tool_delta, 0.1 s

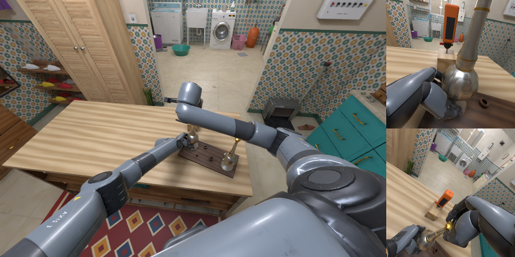R -3 470 494, -1 100 -2, 25 2 97, 18, tips 16 28 123, 25 64 125, 6 63 124, -14 43 56. L -10 712 495, 69 73 0, 8 -7 -99, 25, tips 22 -18 124, 26 -74 124, 6 -44 69, -13 -42 61. Base. Camera 740, 0 75 66, 100 0 0

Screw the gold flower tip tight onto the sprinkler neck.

R500503503500500450503t500498500i500502500m500502500r500500500 L489502508499498499485t496491498i500507499m500500500r500500499 B500500500
